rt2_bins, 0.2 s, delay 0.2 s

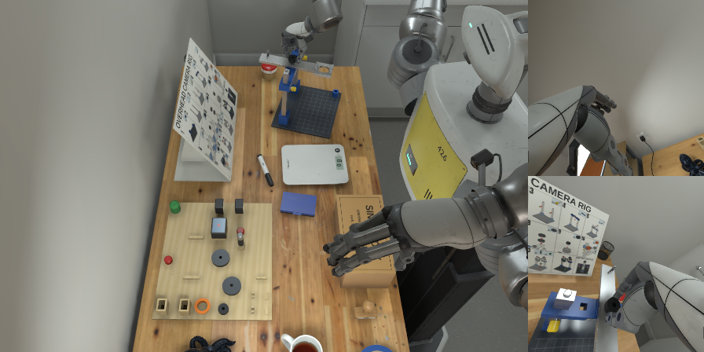R 283 -656 239, -1 0 -100, 66 -75 -1, 12, tips 15 30 134, 17 71 135, 7 47 78, -11 43 69. L 384 287 659, 49 3 -87, -87 -1 -49, 104, tips 9 10 133, 25 -112 135, 6 -113 135, -11 -113 131. Base. Camera 571 541 1229, -9 -58 -81, -99 16 0

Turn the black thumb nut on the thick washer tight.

0 127 128 128 130 128 65 255 127 119 132 126 135 132 128 128 127 128 128 127 128 128 128 128 128 128 0 128 128 128 128 128 128 128 128 128 128 128 128 128 128 128
